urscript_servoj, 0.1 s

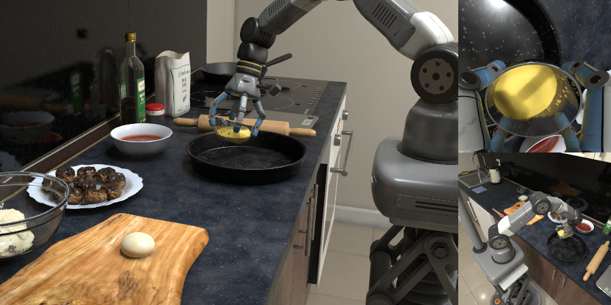R joints 27 48 80 27 57 -65, 465 -129 117, 14 35 -92, 91 32 27, 87, tips 0 -51 123, 48 0 123, 0 49 123, -50 0 123. Torso joints 337. Camera 142 1112 510, 24 -91 -34, -96 -27 2
servoj([0.4730, 0.8332, 1.3946, 0.4682, 0.9999, -1.1289])
rq_move(80)
set_thumb([0.000, -0.051, 0.123])
set_index([0.048, 0.000, 0.123])
set_middle([0.000, 0.049, 0.123])
set_ring([-0.050, 0.000, 0.123])
set_torso([0.337])

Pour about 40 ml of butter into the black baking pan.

servoj([0.5308, 0.8859, 1.3869, 0.6048, 1.0290, -1.2756])
rq_move(110)
set_thumb([0.000, -0.038, 0.123])
set_index([0.025, 0.003, 0.120])
set_middle([0.000, 0.025, 0.119])
set_ring([-0.027, 0.003, 0.120])
